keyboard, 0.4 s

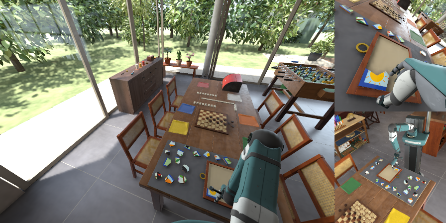R 338 933 303, -22 97 -8, 66 21 72, 45, tips 15 6 124, 15 88 126, 6 44 74. Base. Camera 1744, 0 61 79, 100 0 0

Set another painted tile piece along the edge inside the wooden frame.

> d15 r16 w51 i1 q12 l6 x8 thumb 0 6 0 index 0 -2 0 middle 0 0 1
